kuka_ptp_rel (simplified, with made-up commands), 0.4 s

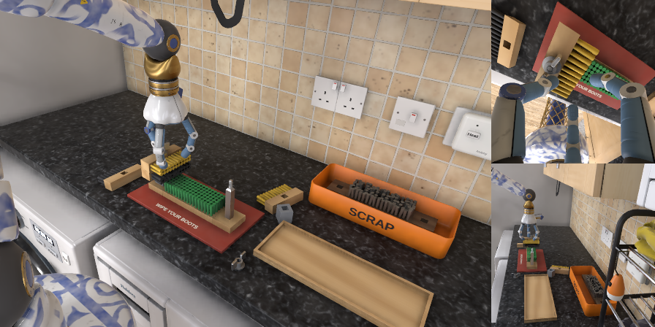R joints -62 35 -54 97 31 64 90, 493 184 127, 1 0 -100, -1 -100 0, 53, tips 0 -32 146, 31 18 147, -31 18 147. Torso joints 573. Base. Camera 25 -342 526, 71 48 -51, 59 -81 6

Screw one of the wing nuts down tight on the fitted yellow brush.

PTP_REL {A1 0.79, A2 3.65, A3 0.26, A4 -5.67, A5 2.08, A6 2.94, A7 1.29}
GRIP(56.3)
SET_thumb({thumb_x 0.0, thumb_y -2.0, thumb_z -0.2})
SET_torso({t1 -1.0})
